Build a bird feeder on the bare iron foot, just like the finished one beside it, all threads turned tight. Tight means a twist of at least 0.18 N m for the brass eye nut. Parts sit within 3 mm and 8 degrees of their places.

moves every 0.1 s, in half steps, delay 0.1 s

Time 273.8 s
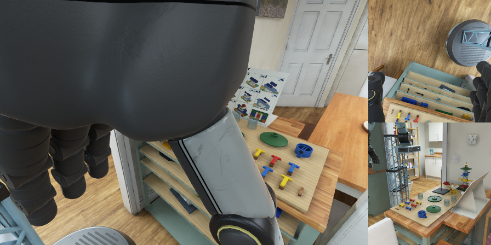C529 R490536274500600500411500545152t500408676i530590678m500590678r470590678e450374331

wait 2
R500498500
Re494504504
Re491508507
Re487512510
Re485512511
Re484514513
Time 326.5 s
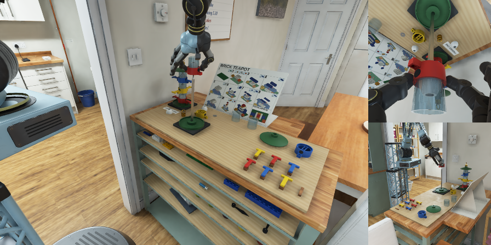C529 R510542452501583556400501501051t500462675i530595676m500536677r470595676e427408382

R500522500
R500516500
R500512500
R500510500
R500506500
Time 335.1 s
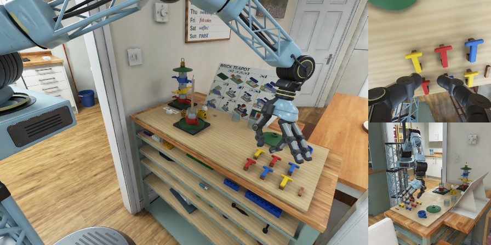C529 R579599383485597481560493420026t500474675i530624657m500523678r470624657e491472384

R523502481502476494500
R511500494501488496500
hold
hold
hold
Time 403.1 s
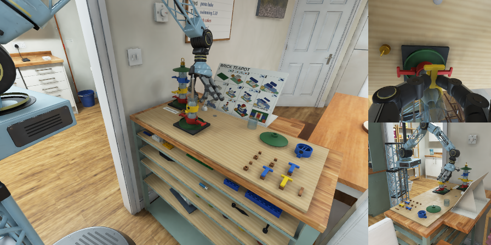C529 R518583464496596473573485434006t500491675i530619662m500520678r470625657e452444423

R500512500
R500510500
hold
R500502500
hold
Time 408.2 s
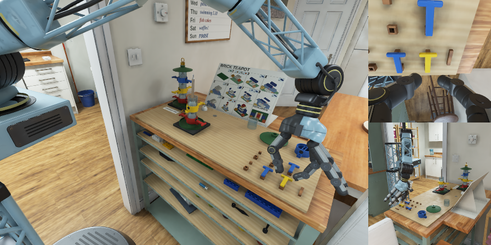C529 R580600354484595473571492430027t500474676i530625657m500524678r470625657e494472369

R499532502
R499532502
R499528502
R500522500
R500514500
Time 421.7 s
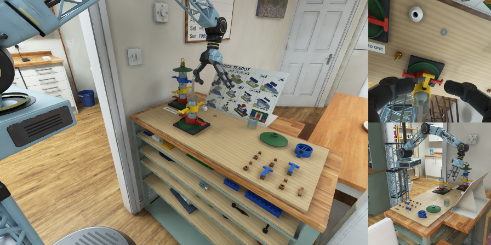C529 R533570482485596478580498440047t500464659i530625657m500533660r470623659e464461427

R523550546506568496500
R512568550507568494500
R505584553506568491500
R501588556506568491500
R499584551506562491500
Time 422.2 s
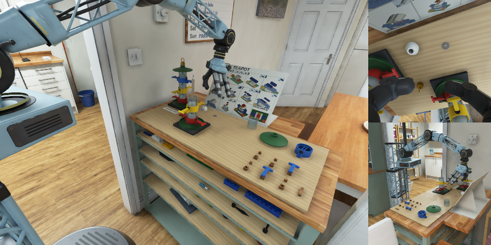C529 R537586495480598492530499405047t500464658i530625657m500534660r470625657e468476433

R499574545504554491500e499534519
R499552534503540493500
R500534522502526494500
R501514509501512496500
hold
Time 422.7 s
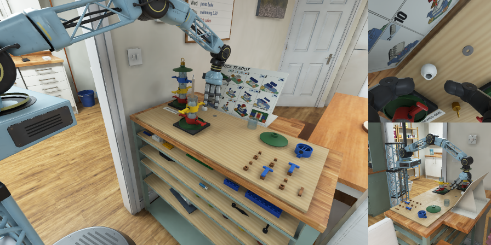C529 R537600504484599501493500400047t500464658i530625657m500534660r470625657e467483437

hold
hold
R496504500
R493510502
R488520502
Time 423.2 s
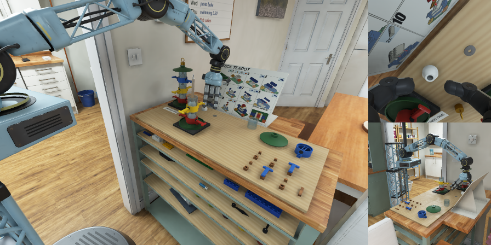C529 R536601505484599501492500400047t500464658i530625657m500534660r470625657e467483437

R485528500
R481536499
R480540501
R485540500
R491534501
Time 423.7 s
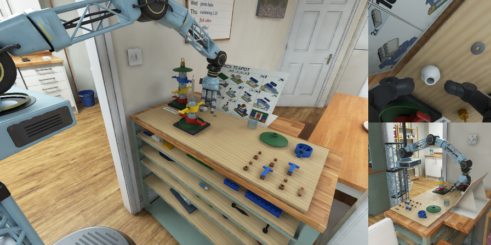C529 R532610505484599501493500400047t500464658i530625657m500534660r470625657e466485439

R498526499
R500520500
R500514500
R500508500
R498504499
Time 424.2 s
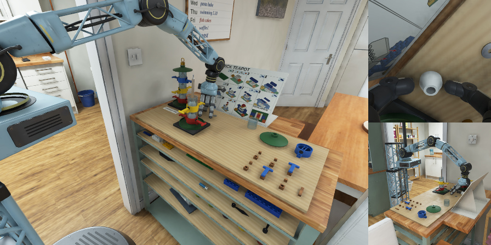C529 R532615505484599501493500400047t500464658i530625657m500534660r470625657e467488439

hold
R500500500
hold
Rm500498500
Rt500504500m500495500
Rt500508500m500492500
Rt500510500m500490500
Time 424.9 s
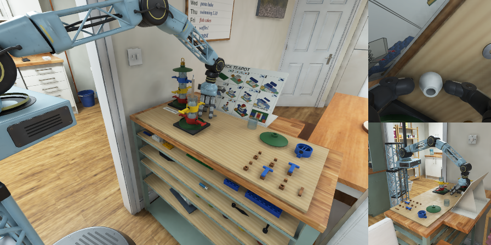C529 R532616505484599501492500400042t500465658i530625657m500531660r470625657e467488439

Rt500511500m500489500
Rt500499500m500499500
Rt500499498i500498502m500497498r500499501
Rt500501497i500494505m500494496r500495504
Rt500504497i500493506m500492496r500492506
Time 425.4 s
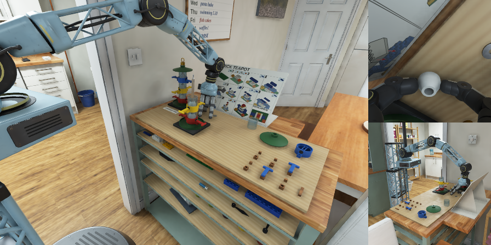C529 R532616505484599501492500400033t500470658i530624657m500526660r470624657e467488439

R500498500i500492506m500494497r500493506
R500496500t500506499i500492506m500493498r500492506
R500490500i500492506r500492506
R500484500i500492506r500492506
R507476494501494498500t500505498i500492505m500492498r500492505
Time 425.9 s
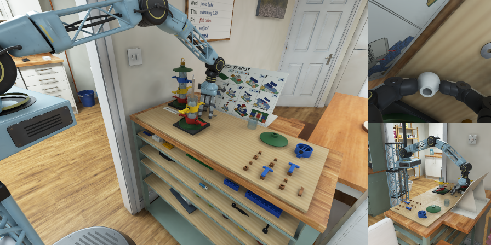C529 R532615505485599501492500400030t500471658i530617662m500524659r470613667e466487439

R516470482501486498500i500492505m500492497r500493504
R532464463501472496500i500492505r500496502
R547462447500458494500i500492505r500495503
R559462433501446492500i500492504r500494503
R566462425501438492500i500492504r500495502
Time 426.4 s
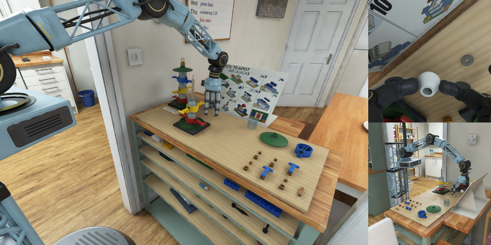C529 R539606496489599498516500401030t500471658i530604671m500524660r470603673e469480433

R569462418502436494500i500493504r500497501
R566466414501436496500r500497501e535476439
R565468412498436499500i500496502r500496502e535484439
R563472411497434501500e536494441
R565474412497436503500
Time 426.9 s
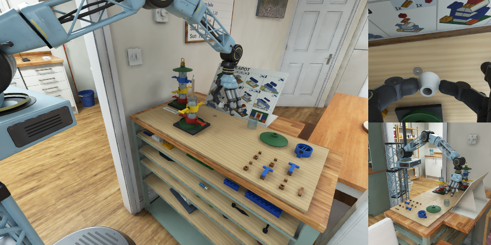C529 R557597475494600495568500426030t500471658i530595676m500524660r470596676e477475418

R563478411495436502500
R565482412495436502500
R565486412495438502500
R568492411497438501500
R571496412498438499500
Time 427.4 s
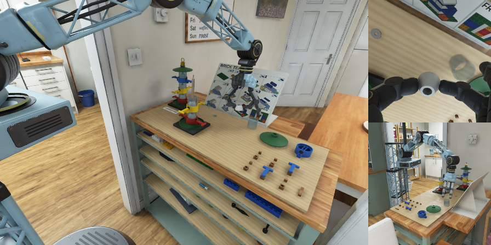C529 R572593454496599489595500469030t500471658i530594676m500524660r470595677e484476408

R573500415500436500500
R574504415500436500500
R574506415502436501500
R574506415503438499500
R574506415504436500500
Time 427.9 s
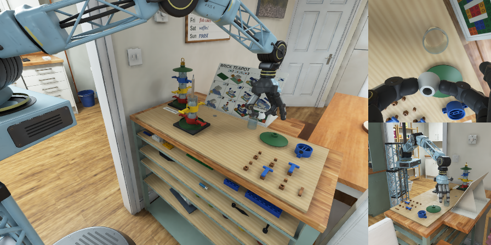C529 R593593430503599490595501531030t500471658i530594676m500524660r470595677e494484390

R574506415502436501500
R574508415500436500500
R574508417499436497500
R570510416496438494500
R564514420495440491500
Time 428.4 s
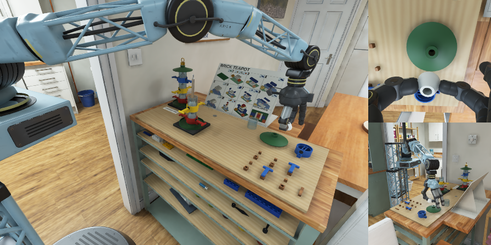C529 R610595411507600494567500574030t500471658i530594676m500524660r470595677e500496379

R551518436495452491500
R538520453497464492500
R523516475498480495500
R509512488499492497500
R503506499
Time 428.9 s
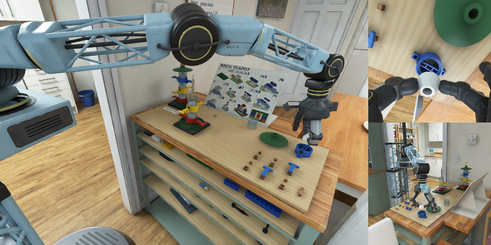C529 R623599395514599495534500594030t500471658i530594676m500524660r470595677e503508372

R500502500
hold
R499500502500498500500
hold
hold
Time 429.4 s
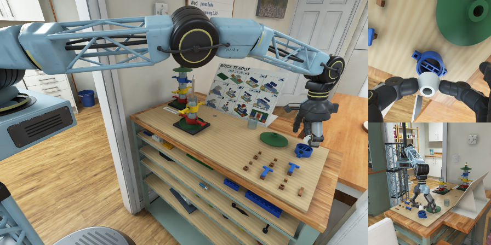C529 R623600395515599495533500594030t500471658i530594676m500524660r470595677e503508372

R497506501
R497512501
R497522503
R496528505
R496530505
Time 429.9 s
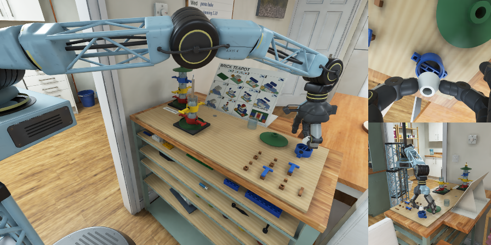C529 R623603396515599495533500594030t500471658i530594676m500524660r470595677e503509372

R497524501
R498516499
R500508500
R500502500
hold
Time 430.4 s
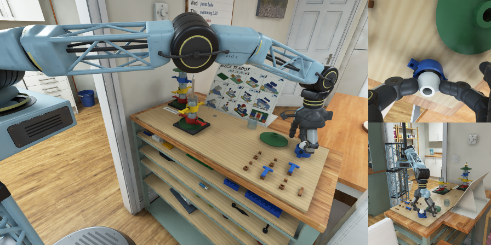C529 R622608396515599495533500594030t500471658i530594676m500524660r470595677e503512373

hold
hold
hold
Rt500503499m500496499
Rt500499500m500499500
Rm500501500
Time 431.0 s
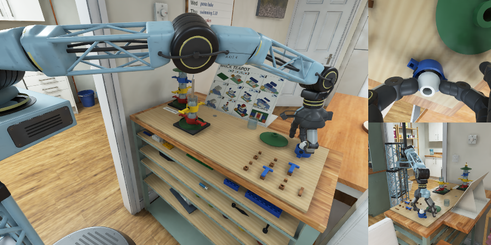C529 R622608396515599495533500594030t500471658i530594676m500524660r470595677e503511373

Rt500499500
Rt500499500m500502500
Rt500497500i500510495m500504500r500510495
Rt500494500i500517491m500507500r500517491
Rt500494500i500517491m500508500r500523486
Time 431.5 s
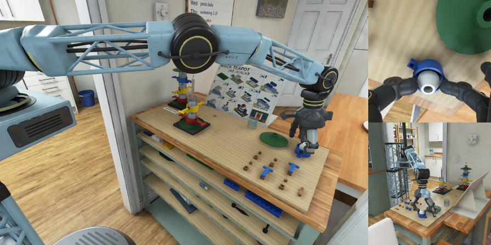C529 R622608396515599495533500594038t500468658i530603672m500529660r470603672e503511373

Ri500516489
Ri500514489m500503500r500511492
Ri500511491r500506494
R500496500r500505496
R500490500i500504497r500505496
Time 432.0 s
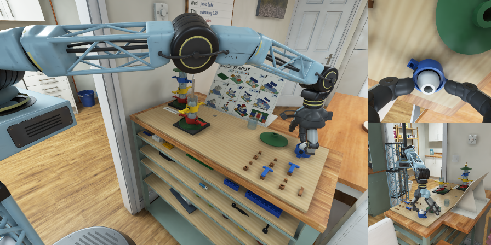C529 R622608396515599495533500594047t500464658i530622659m500534660r470619662e503511373

R500484500i500502499
R497476501
R494470504500498500500e498470488
R488466515500492500500r500501499
R478466528499486497500
